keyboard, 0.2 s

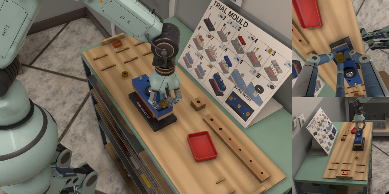R 45 723 606, 0 100 0, -92 0 39, 23, tips 0 -19 146, 17 9 147, -17 10 146. Base. Camera 848, -1 75 66, 100 2 0

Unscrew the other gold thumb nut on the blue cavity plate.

> r1 e12 z5 thumb 0 -5 1 index 6 3 1 middle -6 3 1
